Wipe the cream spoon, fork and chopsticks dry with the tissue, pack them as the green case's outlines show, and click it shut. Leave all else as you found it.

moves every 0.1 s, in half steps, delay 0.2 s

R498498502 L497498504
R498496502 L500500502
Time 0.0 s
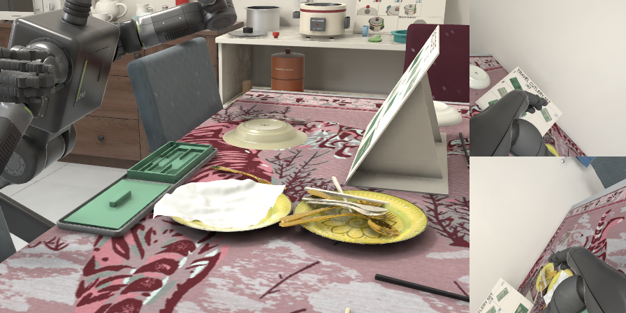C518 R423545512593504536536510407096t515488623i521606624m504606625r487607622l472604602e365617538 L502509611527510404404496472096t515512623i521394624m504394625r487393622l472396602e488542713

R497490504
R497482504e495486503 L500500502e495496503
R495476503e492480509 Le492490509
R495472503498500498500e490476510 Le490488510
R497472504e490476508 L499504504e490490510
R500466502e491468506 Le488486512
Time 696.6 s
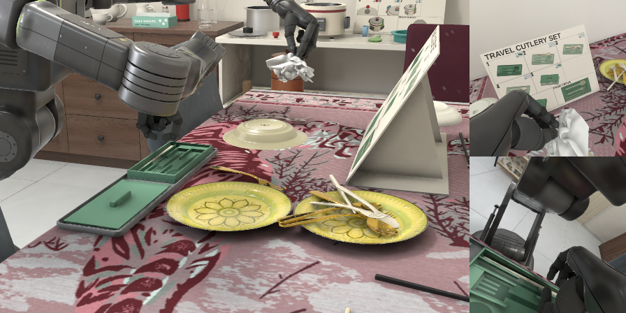C518 R463596573502600503411500545004t517533606i518561608m506543574r490540566l479539559e470546489 L538560616486590460405500533000t517459625i526449626m508452626r490457556l478458551e462525695

R525456472495520503500
R516468478496514501500
hold
hold
hold
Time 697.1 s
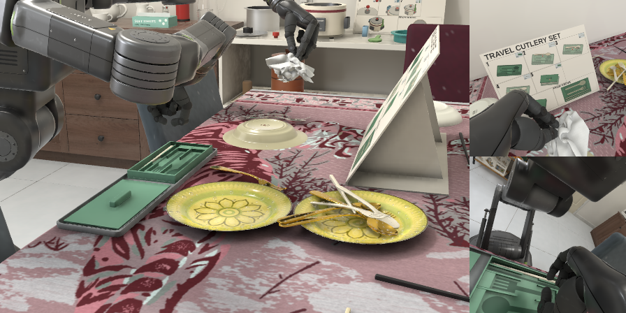C518 R468588567500600500418500557004t517533606i518561608m506543574r490540566l479539559e469541483 L538560616486590460405500533000t518459625i526449626m508452626r490457556l478458551e462525695

hold
hold
hold
hold
hold
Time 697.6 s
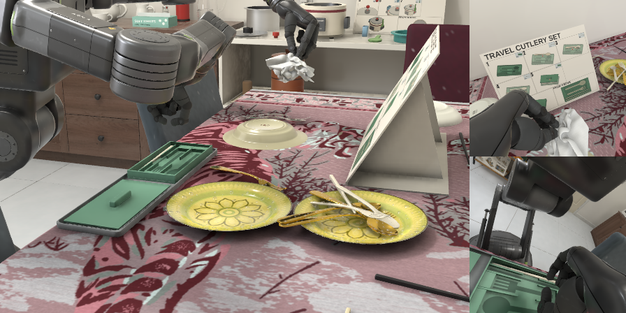C518 R468588567500600500417500556004t517533606i518561608m506543574r490540566l479539559e469541483 L538560616486590460405500533000t517459625i526449626m508452626r490457556l478458551e462525695

hold
hold
hold
hold
hold
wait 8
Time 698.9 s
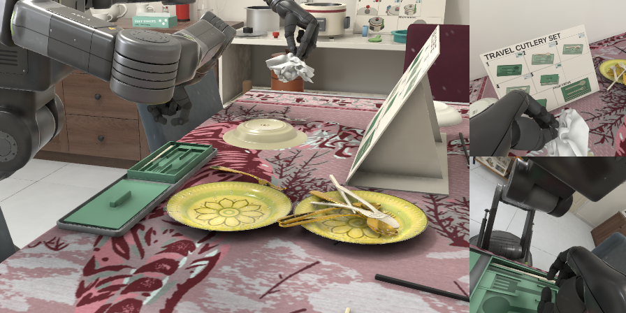C518 R468588567500600500417500556004t517533606i518561608m506543574r490540566l479539559e469541483 L538560616486590460405500533000t517459625i526449626m508452626r490457556l478458551e462525695

hold
hold
hold
hold
hold
hold
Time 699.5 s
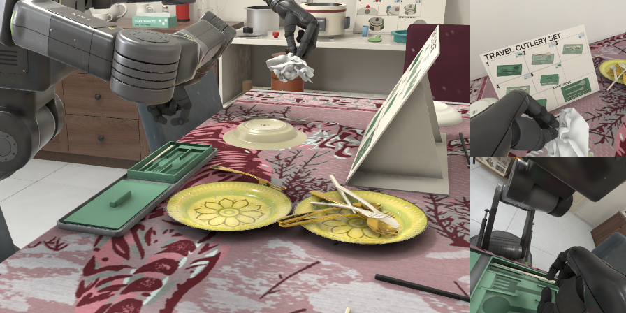C518 R468588567500600500417500556004t517533606i518561608m506543574r490540566l479539559e469541483 L538560616486590460405500533000t517459625i526449626m508452626r490457556l478458551e462525695

hold
hold
hold
hold
hold
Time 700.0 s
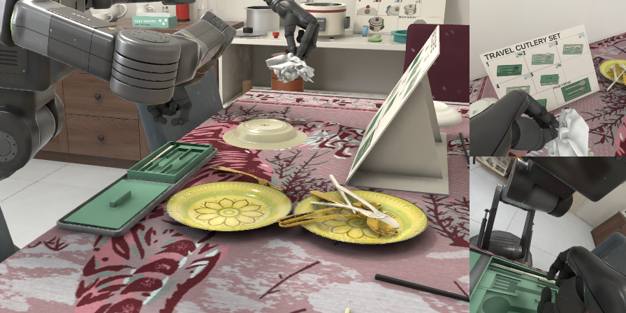C518 R468588567500600500417500556004t517533606i518561608m506543574r490540566l479539559e469541483 L538560616486590460405500533000t517459625i526449626m508452626r490457556l478458551e462525695

hold
hold
hold
hold
hold
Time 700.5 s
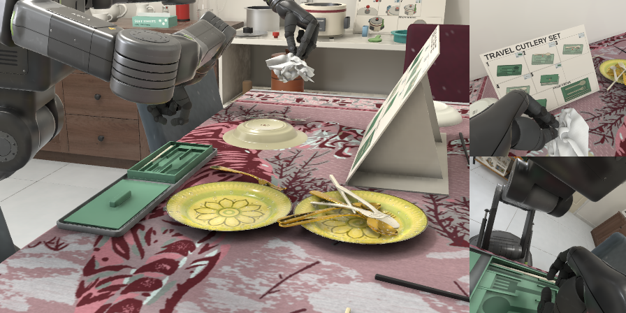C518 R468588567500600500417500556004t517533606i518561608m506543574r490540566l479539559e469541483 L538560616486590460405500533000t517459625i526449626m508452626r490457556l478458551e462525695

hold
hold
hold
hold
hold
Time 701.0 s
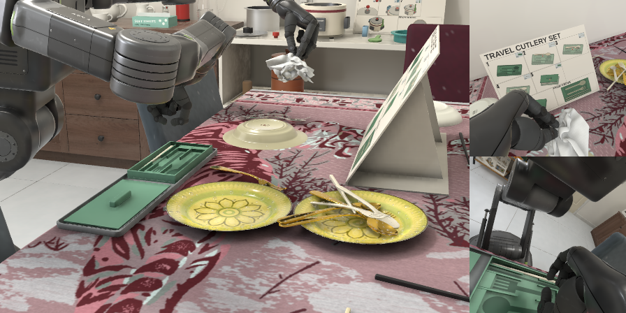C518 R468588567500600500417500556004t517533606i518561608m506543574r490540566l479539559e469541483 L538560616486590460405500533000t517459625i526449626m508452626r490457556l478458551e462525695

hold
hold
hold
hold
hold
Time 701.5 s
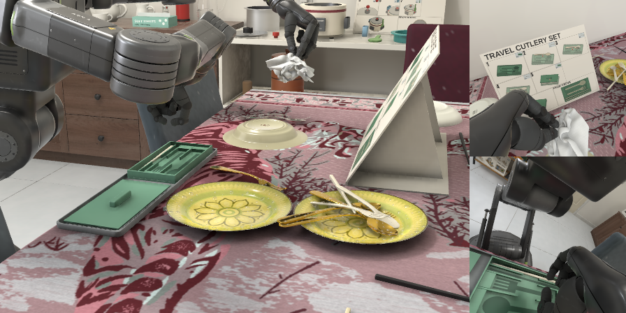C518 R468588567500600500417500556004t517533606i518561608m506543574r490540566l479539559e469541483 L538560616486590460405500533000t518459625i526449626m508452626r490457556l478458551e462525695

hold
hold
hold
hold
hold
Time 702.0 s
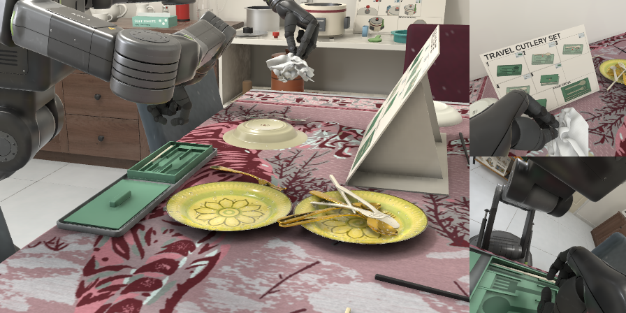C518 R468588567500600500417500556004t517533606i518561608m506543574r490540566l479539559e469541483 L538560616486590460405500533000t517459625i526449626m508452626r490457556l478458551e462525695

hold
hold
hold
hold
hold
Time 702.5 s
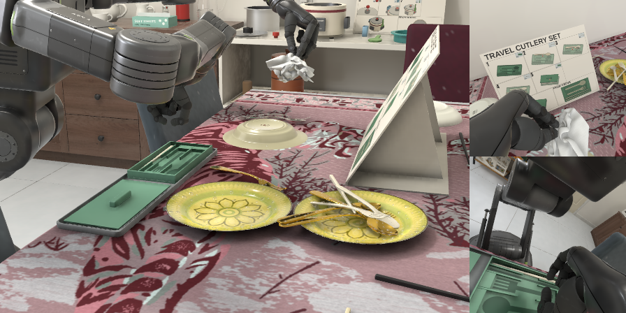C518 R468588567500600500417500556004t517533606i518561608m506543574r490540566l479539559e469541483 L538560616486590460405500533000t517459625i526449626m508452626r490457556l478458551e462525695

hold
hold
hold
hold
hold
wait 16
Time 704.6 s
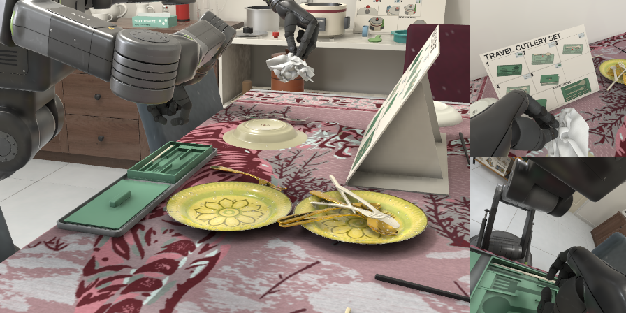C518 R468588567500600500417500556004t517533606i518561608m506543574r490540566l479539559e469541483 L538560616486590460405500533000t517459625i526449626m508452626r490457556l478458551e462525695

hold
hold
hold
hold
hold
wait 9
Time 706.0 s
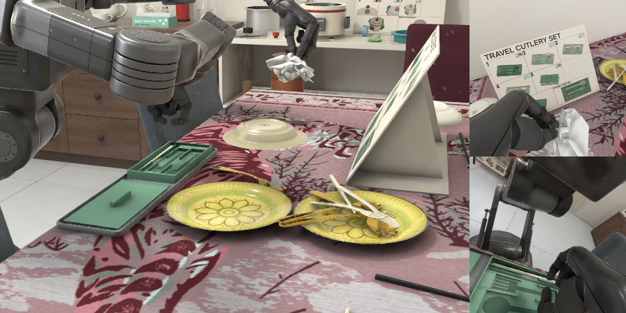C518 R468588567500600500417500556004t517533606i518561608m506543574r490540566l479539559e469541483 L538560616486590460405500533000t517459625i526449626m508452626r490457556l478458551e462525695

hold
hold
hold
hold
hold
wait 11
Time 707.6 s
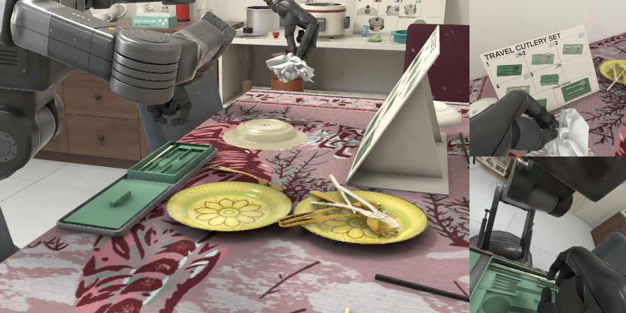C518 R468588567500600500417500556004t517533606i518561608m506543574r490540566l479539559e469541483 L538560616486590460405500533000t517459625i526449626m508452626r490457556l478458551e462525695

hold
hold
hold
hold
hold
hold
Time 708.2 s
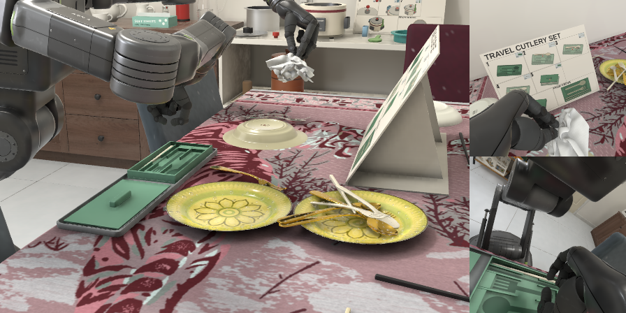C518 R468588567500600500417500556004t517533606i518561608m506543574r490540566l479539559e469541483 L538560616486590460405500533000t517459625i526449626m508452626r490457556l478458551e462525695

hold
hold
hold
hold
hold
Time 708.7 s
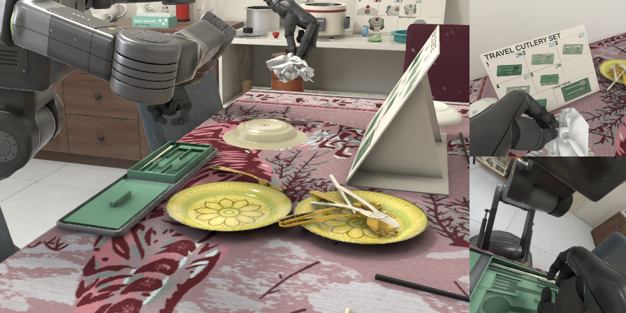C518 R468588567500600500417500556004t517533606i518561608m506543574r490540566l479539559e469541483 L538560616486590460405500533000t517459625i526449626m508452626r490457556l478458551e462525695

hold
hold
hold
hold
hold
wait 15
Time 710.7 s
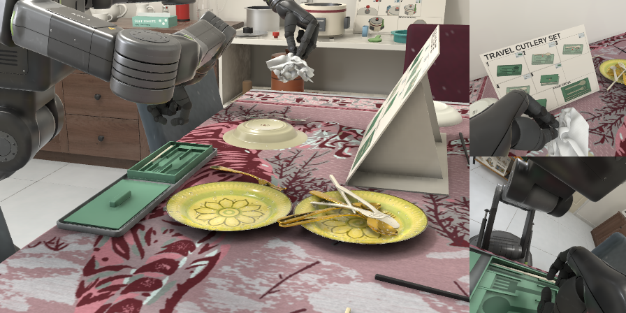C518 R468588567500600500417500556004t517533606i518561608m506543574r490540566l479539559e469541483 L538560616486590460405500533000t517459625i526449626m508452626r490457556l478458551e462525695

hold
hold
hold
hold
hold
hold
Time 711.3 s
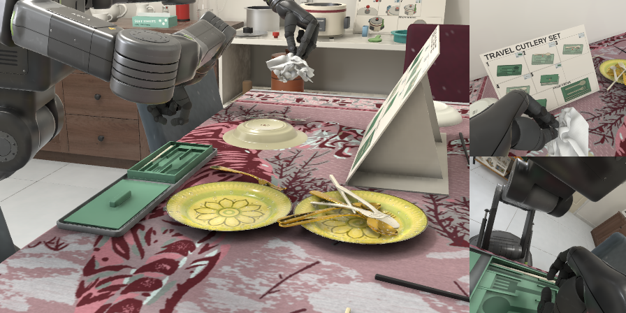C518 R468588567500600500417500556004t517533606i518561608m506543574r490540566l479539559e469541483 L538560616486590460405500533000t517459625i526449626m508452626r490457556l478458551e462525695

hold
hold
hold
hold
hold
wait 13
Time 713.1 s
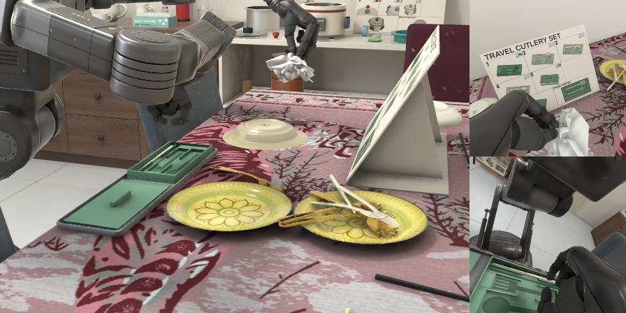C518 R468588567500600500417500556004t517533606i518561608m506543574r490540566l479539559e469541483 L538560616486590460405500533000t517459625i526449626m508452626r490457556l478458551e462525695

hold
R517492483504516501500t500499500i499501500
R532486467506530503500t500498500i499502500
R540484456506538503500
R538484458506538503500
R540484460508538503500
R540484460508538503500e463488457
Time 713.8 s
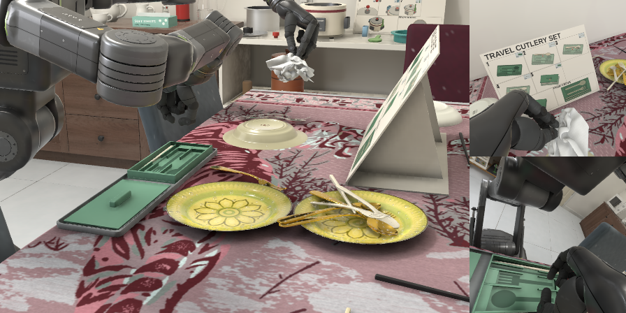C518 R474586561499600503431497572007t517532606i518563608m506544574r490540566l479539559e462540473 L538560616486590460405500533000t517459625i526449626m508452626r490457556l478458551e462525695

R540484460506538503500e465486459
R540482460506540503500e464488463
R538484460506538503500e464492465
R538484458508538503500
R540484458508538503500
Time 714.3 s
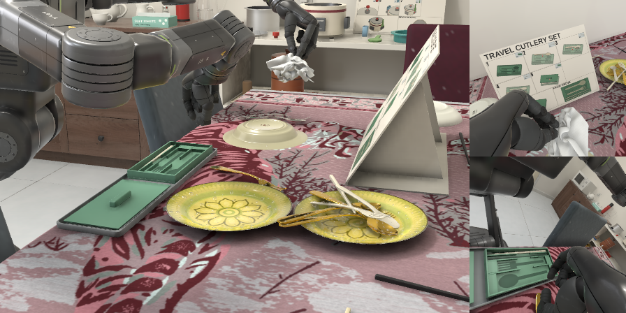C518 R485582551498599510461490591007t517531606i518563608m506544574r490540566l479539559e452537463 L538560616486590460405500533000t517459625i526449626m508452626r490457556l478458551e462525695

R542484459506538503500
R546488457506538503500
R550492458506538501500
R550498458506538499500
R552502459504538499500
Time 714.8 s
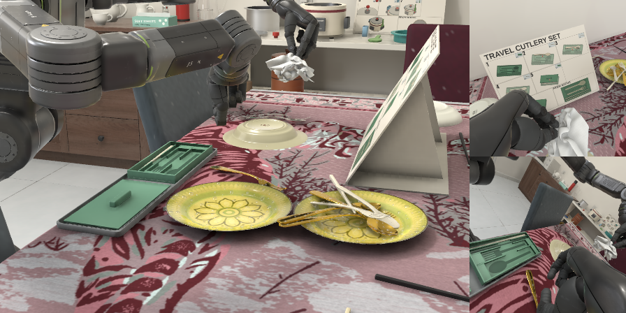C518 R497579540499599517494483598007t517531606i518563608m506544574r490540566l479539559e444536457 L538560616486590460405500533000t517459625i526449626m508452626r490457556l478458551e462525695

R556508457505538497500
R563510456505538497500e489496494
R565512457505538497500
R565512455503540496500
R563514454503538496500
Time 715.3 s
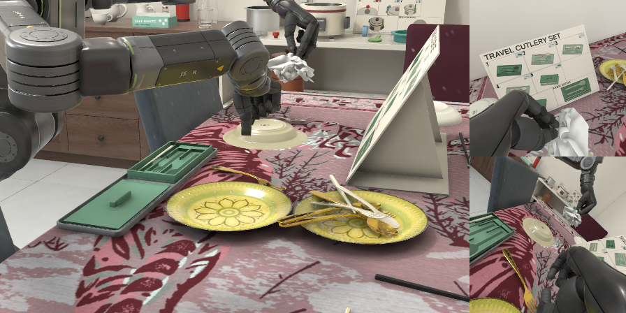C518 R513581529507598520528479594007t517531606i518563608m506544574r490540566l479539559e440536455 L538560616486590460405500533000t517459625i526449626m508452626r490457556l478458551e462525695

R565512455505538495500
R565512457505538495500
R564510459503538496500
R565510457503538496500e515498507
R565510457505540497500e519498509
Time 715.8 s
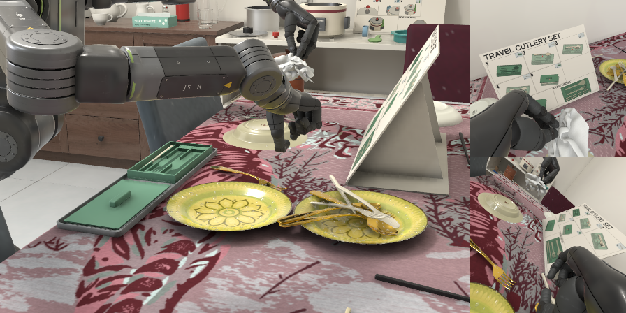C518 R531584517516597520557474578007t517531606i518563608m506544574r490540566l479539559e441537456 L538560616486590460405500533000t517459625i526449626m508452626r490457556l478458551e462525695

R560512458505540497500e517500509
R557514464503536496500e520500514
R552522469503528496500
R547526474501518496500
R542538481
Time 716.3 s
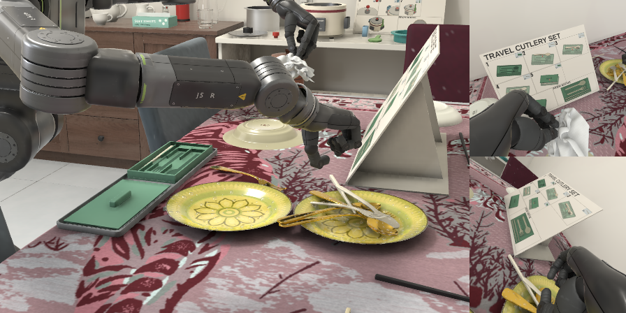C518 R548588506525595517579470553007t517531606i518563608m506544574r490540566l479539559e446538459 L538560616486590460405500533000t517459625i526449626m508452626r490457556l478458551e462525695

R539542485
R535544488
R530540489
R517526495
R504508499
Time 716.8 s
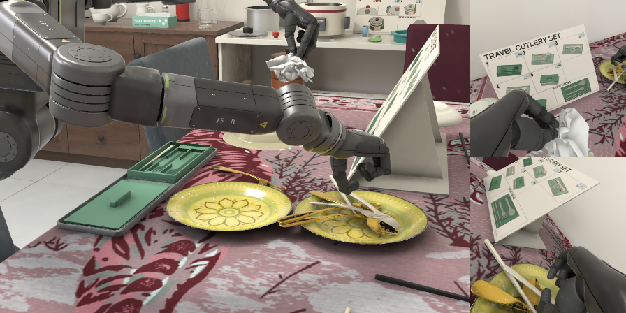C518 R558599501526595516582469549007t517531606i518563608m506544574r490540566l479539559e453546467 L538560616486590460405500533000t517459625i526449626m508452626r490457556l478458551e462525695

hold
hold
hold
hold
hold
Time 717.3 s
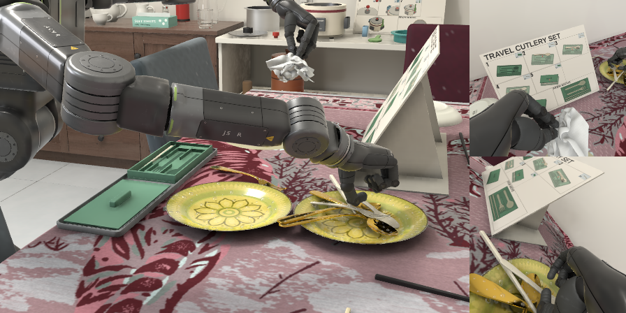C518 R560602500526595516582469549007t517531606i518563608m506544574r490540566l479539559e454547468 L538560616486590460405500533000t517459625i526449626m508452626r490457556l478458551e462525695

R497496504
hold
hold
hold
hold
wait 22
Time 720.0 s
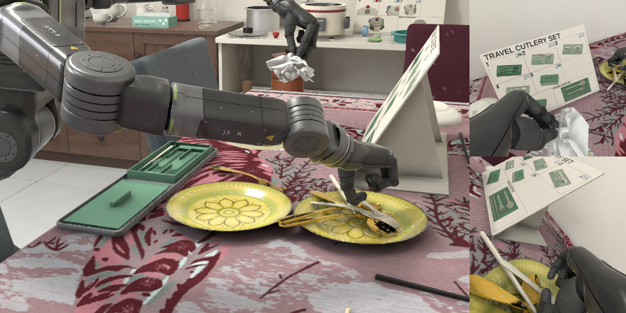C518 R560602501526595516582469549007t517531606i518563608m506544574r490540566l479539559e454547468 L538560616486590460405500533000t517459625i526449626m508452626r490457556l478458551e462525695

hold
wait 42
R493492495500488500500
R488484490500476500500
R482480487500470500500
R480482486500470500500
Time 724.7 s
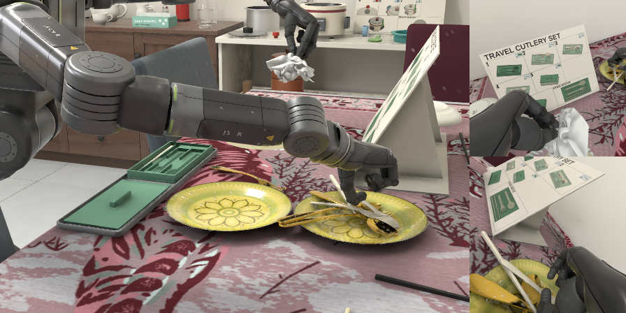C518 R559601500525595517579469553007t517531606i518563608m506544574r490540566l479539559e454548468 L538560616486590460405500533000t517459625i526449626m508452626r490457556l478458551e462525695

R478486484500472500500
R477492484502476500500
R473500483500486500500
R473508483
R480506486
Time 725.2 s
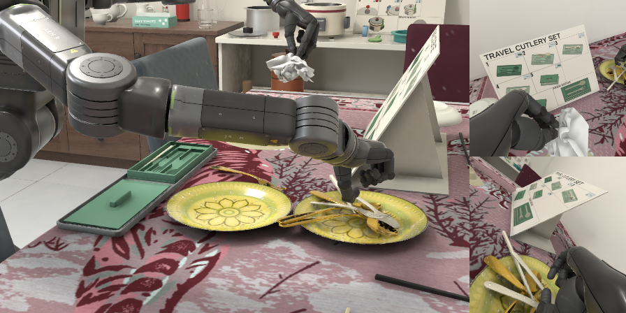C518 R554598496521595523564469570007t517531606i518563608m506544574r490540566l479539559e454549469 L538560616486590460405500533000t517459625i526449626m508452626r490457556l478458551e462525695

hold
hold
hold
R497506504
R495516505500498500500e505504505
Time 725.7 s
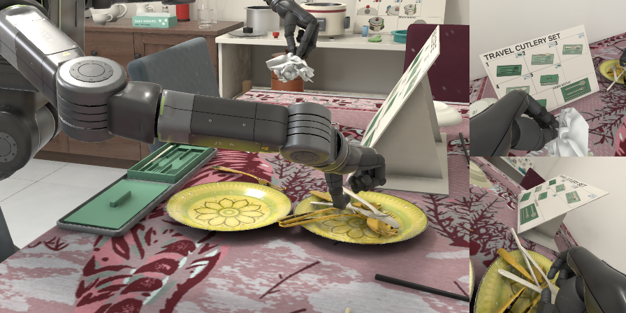C518 R551599494521595523563469571007t517531606i518563608m506544574r490540566l479539559e452549467 L538560616486590460405500533000t517459625i526449626m508452626r490457556l478458551e462525695

R495520505e505504507
R495516503
R495514503
R498510502
hold
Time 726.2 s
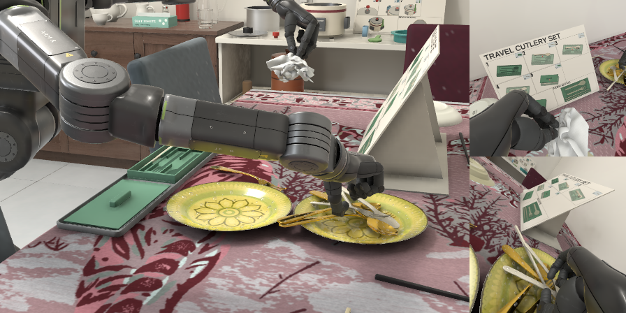C518 R550604495520595523563469572007t517531606i518563608m506544574r490540566l479539559e452550468 L538560616486590460405500533000t517459625i526449626m508452626r490457556l478458551e462525695

R498504500
Rt500499501
hold
R498502502t500498501
hold
Ri500499500
Rt501504501i501495500
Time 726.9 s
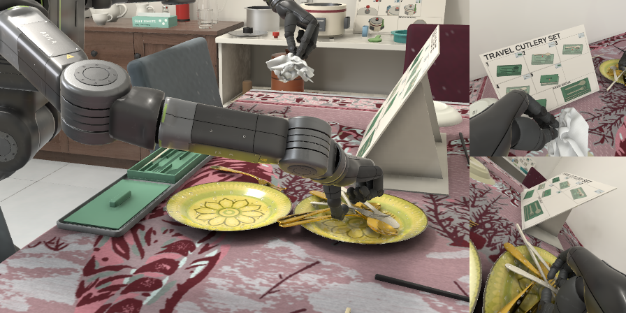C518 R550605495520595523563469572007t517532606i518563608m506544574r490540566l479539559e453551469 L538560616486590460405500533000t517459625i526449626m508452626r490457556l478458551e462525695

hold
Rt500504501i500495500
Ri500495500
Rt500501500i501495500
Rt500501500i501495500
Rt500498500i500499499
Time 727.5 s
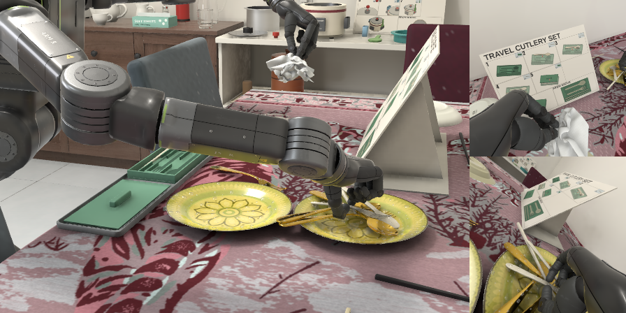C518 R550605495520595523563469572000t517536606i519556608m506544574r490540566l479539559e453551469 L538560616486590460405500533000t517459625i526449626m508452626r490457556l478458551e462525695

Rt500500499i500497498m500500499r500500499l500500499
Rt501502498i501497497m500500497r500500497l500500497
Rt501503499i501496498
Rm500500497r500500497
Ri500496498m500500497r500500497l501501498
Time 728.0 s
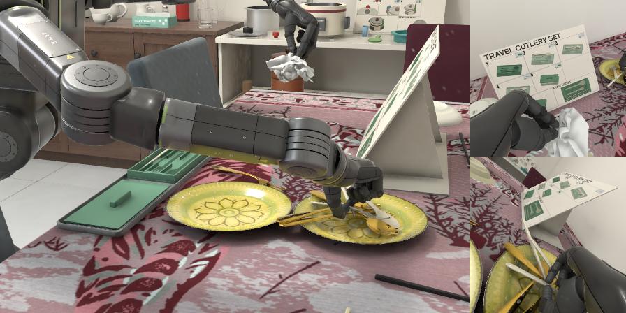C518 R550605495520595523563469572000t518536605i519554608m507544572r490540563l479540557e453551469 L538560616486590460405500533000t517459625i526449626m508452626r490457556l478458551e462525695

Rm500500497l501501498
Rm500500497r500500497l500501498
hold
Rm500500497r500501498l500500498
R498490500
R498482500
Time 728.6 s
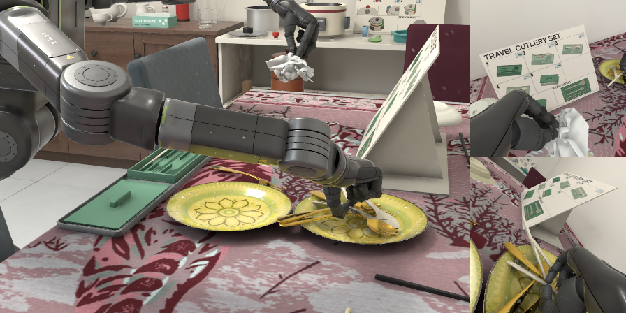C518 R550605495520595523563469572000t518537605i519554608m507544567r490540560l478541554e452551469 L538560616486590460405500533000t517459625i526449626m508452626r490457556l478458551e462525695

R498476502m500501499r500501499l500501499
R498470502
R500462502
R500454500
R498450502
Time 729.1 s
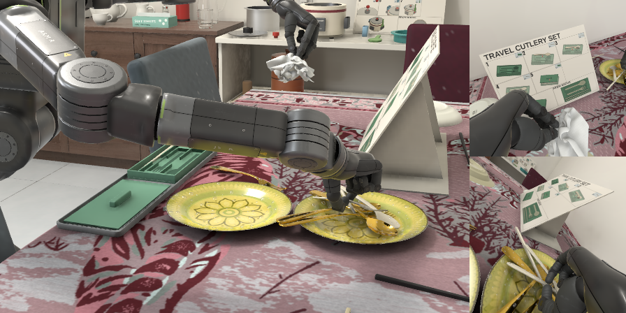C518 R550600495520595523563469572000t518537605i519554608m507545565r490541558l478541552e452548467 L538560616486590460405500533000t517459625i526449626m508452626r490457556l478458551e462525695

R498448502
R498466502
hold
hold
R495496507i501495497r499501499
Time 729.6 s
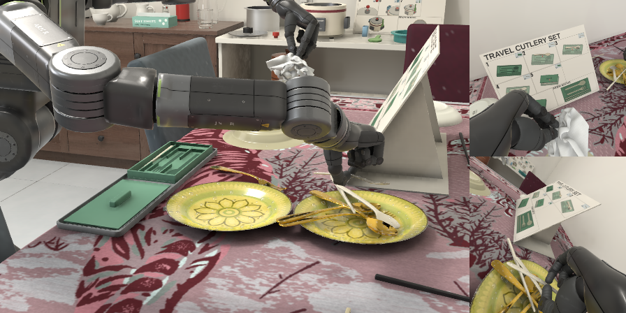C518 R550590495520595523563469572000t518537605i519554608m507545565r490541558l478542552e451545464 L538560616486590460405500533000t517459625i526449626m508452626r490457556l478458551e462525695

R479488537502508500500e476490477
R461480570502516498500e456480460
R448474588501520496500
R447474590503520496500
R452476587502520498500
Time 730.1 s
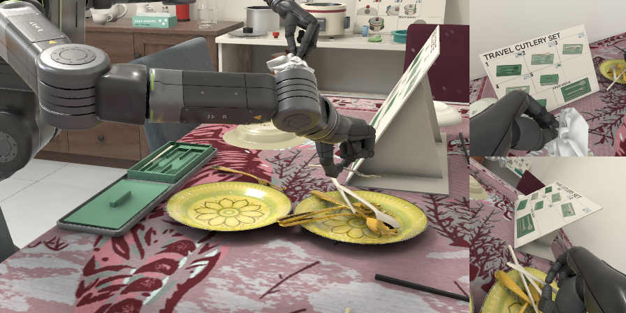C518 R545588504522595522568469566000t518537605i519554608m507545565r490542557l478542552e444541458 L538560616486590460405500533000t517459625i526449626m508452626r490457556l478458551e462525695

R454480585504518499500
R460488586506516499500t499501500i501495496
R468500590508512499500
R479512594508510499500
R487522595511508498500
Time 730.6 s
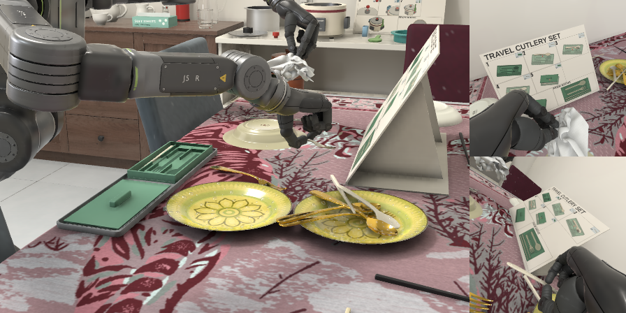C518 R534584527528594521577466554000t518536605i519554608m507545565r489542557l478542552e442537456 L538560616486590460405500533000t517459625i526449626m508452626r490457556l478458551e462525695

R490528600511508498500
R491528598511508498500
R491528598511508498500
R491528594511508498500
R491532582511506498500
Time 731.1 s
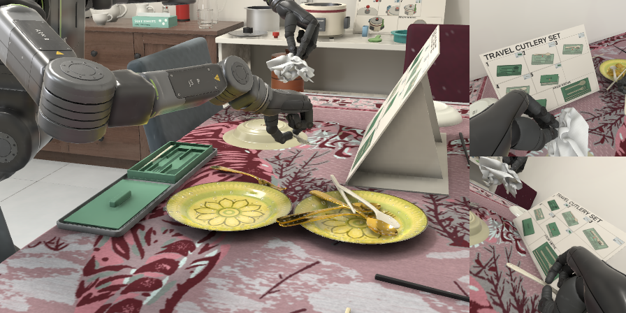C518 R531590552530591527580460545000t518536606i519554608m507545565r489542557l478542552e449554467 L538560616486590460405500533000t517459625i526449626m508452626r490457556l478458551e462525695

R493534564509506497500e507554550
R495542542
R496548522
R497548508
R498540502
